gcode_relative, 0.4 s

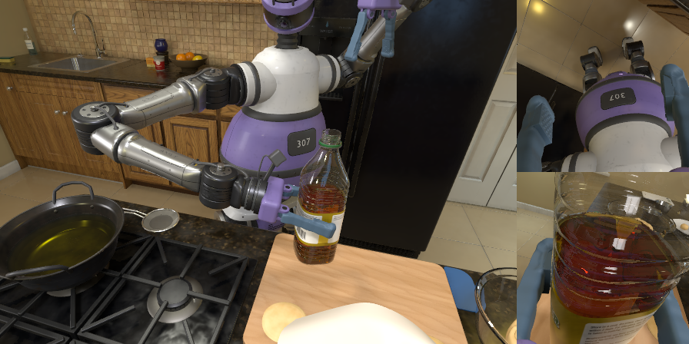R 553 -243 1090, 62 77 -17, 78 -63 -4, 79. L 378 -6 1328, 0 0 -100, 0 -100 0, 100. Camera 878 -580 1446, -74 43 -51, 49 87 2

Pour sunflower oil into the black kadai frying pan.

T1 G91 G1 X-77.1 Y-59.7 Z8.9 A3.3 B3.6 C-5.6 S72.0
T2 G91 G1 X0.0 Y0.1 Z0.0
